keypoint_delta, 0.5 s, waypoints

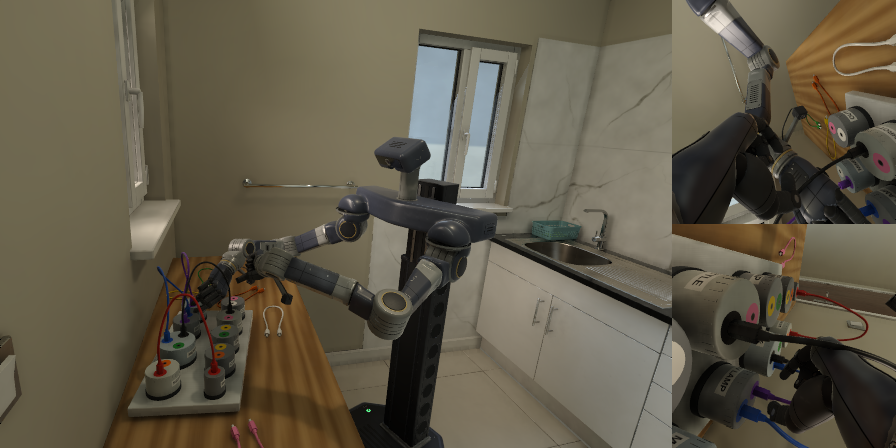R -384 550 1021, -74 55 -38, 46 0 -89, 18, tips 15 24 124, 15 71 126, 7 44 74, -10 41 65, -21 39 60. L -254 464 1056, -83 47 28, -32 0 -95, 15, tips 17 -25 107, 17 -68 108, 7 -44 74, -10 -40 66, -21 -39 59. Base. Camera 1504, 2 26 97, 100 -6 0

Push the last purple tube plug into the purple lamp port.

R528493515501499501501500501t500500500i500500500m500500500r500500500l501500500 L500500500499500496502500505t500501500i500500500m500500500r500500500l500500499 B500500500
